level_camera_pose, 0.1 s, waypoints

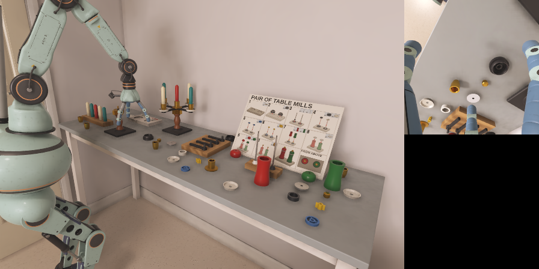R -340 341 1170, 1 100 0, 52 0 85, 142, tips 0 -82 147, 71 41 147, -71 41 147. Base. Camera 475, 1 33 94, 100 -3 0
R415585542501600500552500585142t500500500i500500500m500500500 B500500500

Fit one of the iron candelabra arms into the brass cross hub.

Ri499499500 B515450501
